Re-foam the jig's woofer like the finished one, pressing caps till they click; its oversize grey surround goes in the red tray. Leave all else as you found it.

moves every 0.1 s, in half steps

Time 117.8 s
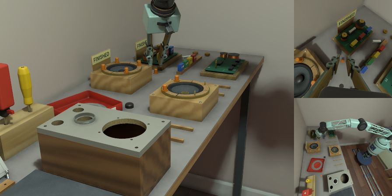C522 R506599605489588545597500523029e610503500

R500502500
hold
hold
R500506500
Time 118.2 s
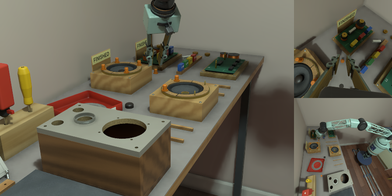C522 R506600605489588546597500523029e610503500

R501512498
R501522498
R501526498
R501528498
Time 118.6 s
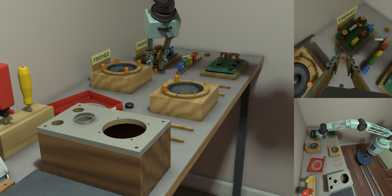C522 R506605605489588546597500523029e610504500

R501524498
R500516500
R500510500
hold
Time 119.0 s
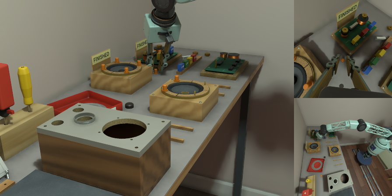C522 R506608605489588546597500523029e610506501

hold
R500500500500500500480
R500500500
hold
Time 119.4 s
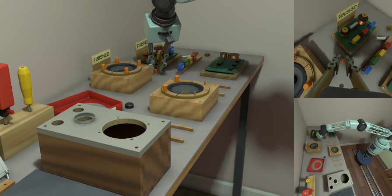C522 R506608605489588546597500523015e610506501

hold
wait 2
R500502500500500500497
R500502500500500500497
R500502500500500500497
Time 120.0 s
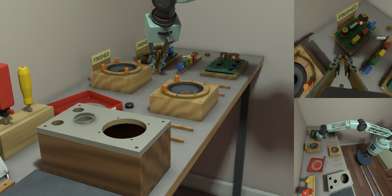C522 R506608605489588546597500523012e610506501

R500502500500500500497
R500502500500500500497
R500502500500500500497
R500502500500500500497
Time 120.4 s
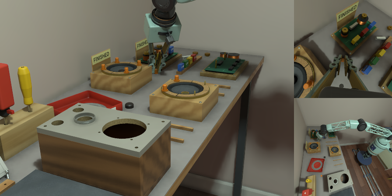C522 R506608604489588546597500523012e610505501

R500502500500500500497
R500502500500500500497
R499502502500500500497
R499502502498500499497
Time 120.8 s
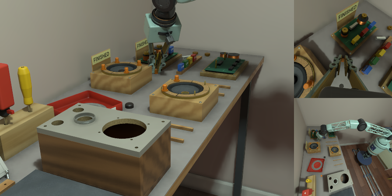C522 R506608604489588546597500523012e610505501

R500502500498500499497
R500502500500500500497
R500502500503500500505
hold
